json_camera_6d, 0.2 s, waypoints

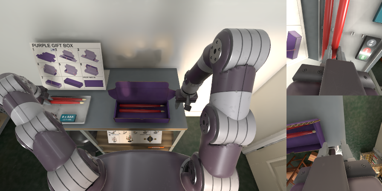R 204 57 758, -1 57 82, 100 0 1, 40. L -575 36 863, 0 40 92, -3 92 -40, 18. Base. Head 0 55. Camera 771, 0 -57 -82
{"right": {"position": [0.204, 0.057, 0.758], "rotation": [-0.002, -0.823, 0.568, 1.000, 0.004, 0.009], "gripper": 0.040}, "left": {"position": [-0.575, 0.036, 0.863], "rotation": [1.000, 0.027, -0.008, -0.027, 0.917, -0.397], "gripper": 0.018}, "base": [0.000, 0.000, 0.000], "head": [0.001, 0.960]}

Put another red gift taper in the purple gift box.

{"right": {"position": [0.204, 0.058, 0.757], "rotation": [-0.002, -0.824, 0.567, 1.000, 0.004, 0.009], "gripper": 0.041}, "left": {"position": [-0.544, 0.037, 0.823], "rotation": [1.000, 0.022, -0.007, -0.023, 0.910, -0.415], "gripper": 0.010}, "base": [0.000, 0.000, 0.000], "head": [0.001, 0.962]}
